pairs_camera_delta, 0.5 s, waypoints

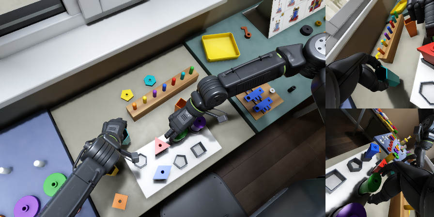R 56 78 700, -8 37 93, -79 54 -28, 67, tips 13 0 105, 20 80 106, 5 79 105, -8 34 52, -18 33 47. L -137 88 672, -5 37 93, -5 93 -37, 37, tips 13 -14 104, 20 -64 105, 5 -64 105, -8 -35 49, -18 -34 44. Base. Camera 1535, 5 -37 -93

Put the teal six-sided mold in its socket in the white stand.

R: position x=+0 y=+0 z=+0 rotation rx=+0.1 ry=+0.1 rz=+0.0 grip=+3 thumb thumb_x=+0 thumb_y=-2 thumb_z=+0 index index_x=+0 index_y=+1 index_z=+0 middle middle_x=+0 middle_y=+1 middle_z=+0 ring ring_x=+0 ring_y=+0 ring_z=+2 little little_x=+0 little_y=+0 little_z=+1 | L: position x=+53 y=+53 z=-43 rotation rx=-1.3 ry=+8.2 rz=+20.1 grip=-16 thumb thumb_x=+2 thumb_y=-22 thumb_z=-5 index index_x=-1 index_y=+11 index_z=-1 middle middle_x=+0 middle_y=+11 middle_z=-3 ring ring_x=-1 ring_y=-2 ring_z=-2 little little_x=+0 little_y=-1 little_z=-1 | base forward=+0 left=+0 turn_left=+0.0
